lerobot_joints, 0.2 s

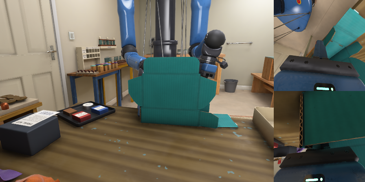R joints -33 0 86 -23 -53 37, 514 -19 26, 64 5 -77, -7 100 0, 13. L joints 8 -12 118 14 -105 -74, 359 198 93, 5 -22 -97, 94 34 -3, 0. Torso joints 711. Base. Camera 1119 135 288, -93 -27 -26, -27 96 -2
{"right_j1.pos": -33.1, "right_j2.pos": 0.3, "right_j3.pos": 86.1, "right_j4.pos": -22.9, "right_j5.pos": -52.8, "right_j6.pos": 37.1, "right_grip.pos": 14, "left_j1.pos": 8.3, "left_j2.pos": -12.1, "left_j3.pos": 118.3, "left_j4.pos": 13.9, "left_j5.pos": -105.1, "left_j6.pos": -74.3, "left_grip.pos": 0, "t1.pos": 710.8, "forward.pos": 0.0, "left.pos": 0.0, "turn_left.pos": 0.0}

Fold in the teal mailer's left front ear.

{"right_j1.pos": -29.5, "right_j2.pos": 0.5, "right_j3.pos": 85.3, "right_j4.pos": -20.3, "right_j5.pos": -49.4, "right_j6.pos": 31.1, "right_grip.pos": 7, "left_j1.pos": 9.3, "left_j2.pos": -12.5, "left_j3.pos": 114.8, "left_j4.pos": 15.5, "left_j5.pos": -100.4, "left_j6.pos": -69.4, "left_grip.pos": 0, "t1.pos": 710.6, "forward.pos": 0.0, "left.pos": 0.0, "turn_left.pos": 0.0}
